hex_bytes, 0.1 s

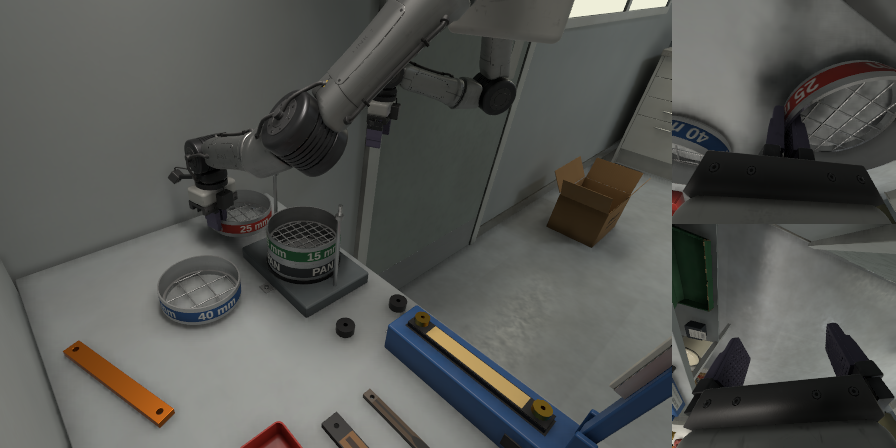R 140 426 1061, 0 100 0, 33 0 95, 94. L -248 547 786, 0 100 -1, 56 0 83, 5. Base. Camera 593, 3 56 83, 100 -6 0

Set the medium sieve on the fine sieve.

8008008008008008000007DA7F96C780080B82BFF1800800800
